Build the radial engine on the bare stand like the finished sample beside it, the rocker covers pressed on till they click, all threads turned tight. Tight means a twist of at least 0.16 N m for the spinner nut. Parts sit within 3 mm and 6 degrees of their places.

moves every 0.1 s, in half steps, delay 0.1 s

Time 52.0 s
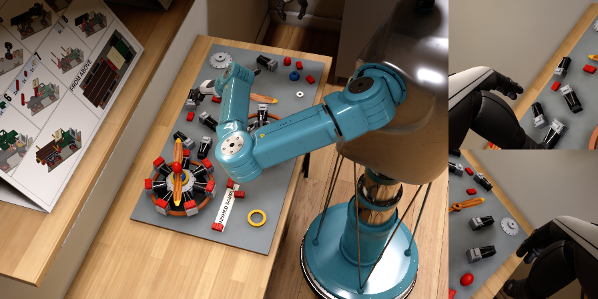C554 R536806607501600500401501511038t515520624i521573625m504573625e631759597 L469805506500600500582500443096t515512623i521394624m504394625e490747419

hold
hold
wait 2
R500498500e500504503 Le497504500
Re500508503
Re499510504 Le496510499
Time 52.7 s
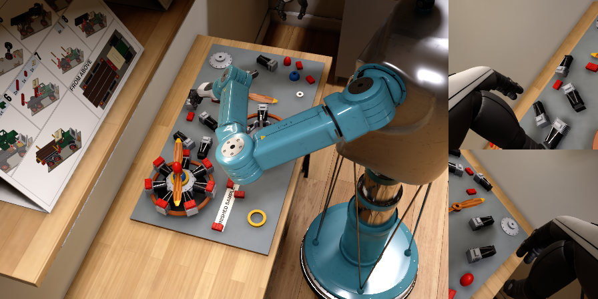C554 R536805606501600500401501511038t515520624i521573625m504573625e631760597 L469805506500600500583500444096t515512623i521394624m504394625e490748418

Re501510506 Le496510499
Re500514507 L500498500e496512499
Re500516507 Le494514498
Re500518507 Le494516498
R500498500e499520509 Le493518500
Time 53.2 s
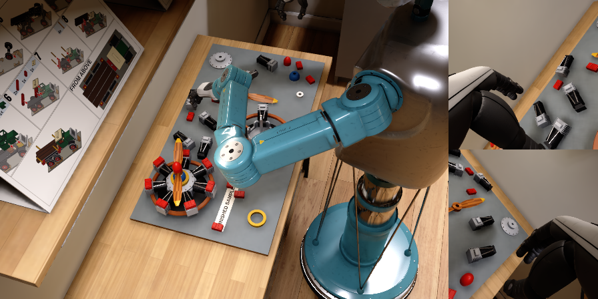C554 R536805607501600500401501511038t515520624i521573625m504573625e631764599 L469805506500600500583500444096t515512623i521394624m504394625e489752418

Re499522509 Le493520500
Re497524510 Le493522500
Re497524510 Le490524500
Re495526511 Le490524500
Re495528511 Le490524500
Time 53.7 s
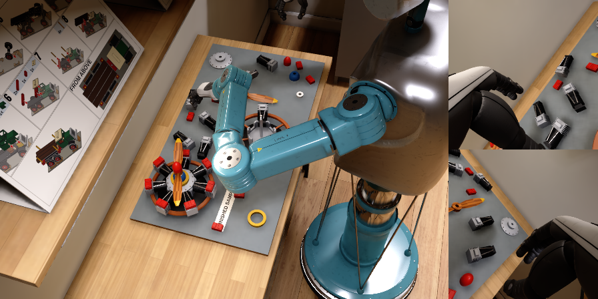C554 R536805606501600500401501511038t515520624i521573625m504573625e631770602 L469805506500600500583500444096t515512623i521394624m504394625e486758418

Re495528511 Le489526502
Re493528512 Le489528502
Re492528511 Le488528503
Re492528511 Le489526505
Re492528511 Le489526505
